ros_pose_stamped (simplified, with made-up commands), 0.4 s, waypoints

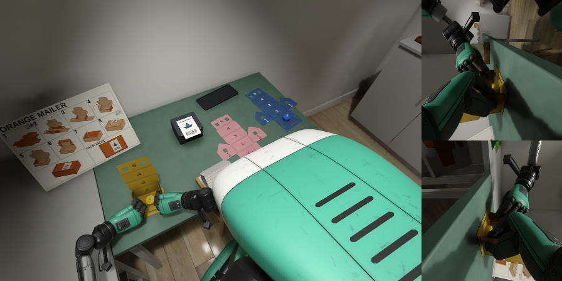R 463 51 27, 75 -12 -65, 28 95 15, 0, tips 15 34 124, 20 47 124, 4 47 125, -12 47 122, -28 50 110. L 509 133 30, 55 -53 -64, 60 79 -14, 0, tips 14 -38 124, 21 -51 125, 4 -51 123, -13 -48 121, -29 -53 110. Base. Camera 91 170 861, 40 -44 -80, -75 -66 -2
right_pose: {position: {x: 0.4632, y: 0.0514, z: 0.0265}, orientation: {x: 0.162, y: 0.895, z: 0.009, w: 0.415}}
right_gripper: {position: 0.0000}
right_thumb: {thumb_x: 0.0149, thumb_y: 0.0342, thumb_z: 0.1236}
right_index: {index_x: 0.0203, index_y: 0.0466, index_z: 0.1242}
right_middle: {middle_x: 0.0036, middle_y: 0.0466, middle_z: 0.1249}
right_ring: {ring_x: -0.0121, ring_y: 0.0466, ring_z: 0.1217}
right_little: {little_x: -0.0278, little_y: 0.0501, little_z: 0.1098}
left_pose: {position: {x: 0.5087, y: 0.1334, z: 0.0300}, orientation: {x: 0.260, y: 0.867, z: -0.195, w: 0.378}}
left_gripper: {position: 0.0000}
left_thumb: {thumb_x: 0.0136, thumb_y: -0.0385, thumb_z: 0.1238}
left_index: {index_x: 0.0209, index_y: -0.0508, index_z: 0.1250}
left_middle: {middle_x: 0.0037, middle_y: -0.0515, middle_z: 0.1234}
left_ring: {ring_x: -0.0129, ring_y: -0.0482, ring_z: 0.1210}
left_little: {little_x: -0.0288, little_y: -0.0527, little_z: 0.1097}
base: {forward: 0.0000, left: 0.0000, turn_left: 0.000}

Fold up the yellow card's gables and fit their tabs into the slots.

right_pose: {position: {x: 0.4626, y: 0.0522, z: 0.0209}, orientation: {x: 0.164, y: 0.895, z: 0.011, w: 0.414}}
right_thumb: {thumb_x: 0.0219, thumb_y: 0.0644, thumb_z: 0.1105}
right_index: {index_x: 0.0189, index_y: 0.0309, index_z: 0.1161}
right_middle: {middle_x: 0.0050, middle_y: 0.0371, middle_z: 0.1193}
right_ring: {ring_x: -0.0121, ring_y: 0.0436, ring_z: 0.1197}
right_little: {little_x: -0.0285, little_y: 0.0493, little_z: 0.1092}
left_pose: {position: {x: 0.5080, y: 0.1347, z: 0.0218}, orientation: {x: 0.257, y: 0.870, z: -0.201, w: 0.371}}
left_thumb: {thumb_x: 0.0226, thumb_y: -0.0670, thumb_z: 0.1108}
left_index: {index_x: 0.0200, index_y: -0.0378, index_z: 0.1180}
left_middle: {middle_x: 0.0047, middle_y: -0.0460, middle_z: 0.1209}
left_ring: {ring_x: -0.0118, ring_y: -0.0441, ring_z: 0.1190}
left_little: {little_x: -0.0297, little_y: -0.0488, little_z: 0.1087}
base: {forward: -0.0001, left: 0.0000, turn_left: 0.000}
